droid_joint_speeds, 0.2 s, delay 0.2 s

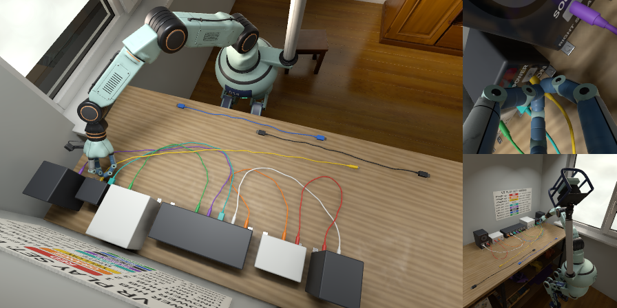R joints 33 40 66 48 37 115, 676 -326 829, 64 3 -77, -77 -2 -64, 0, tips 0 -2 139, 10 3 144, -10 3 144. Torso joints 97. Base. Camera 799 272 1649, -38 -18 -91, -31 95 -6

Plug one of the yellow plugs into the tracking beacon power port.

[-0.01, 0.04, -0.08, -0.05, 0.02, 0.06, 0.85, 0.000, 0.000, 0.000, 0.000, 0.000, 0.000, 0.000, 0.000, 0.000, 0.000, 0.000, 0.000, 0.00]
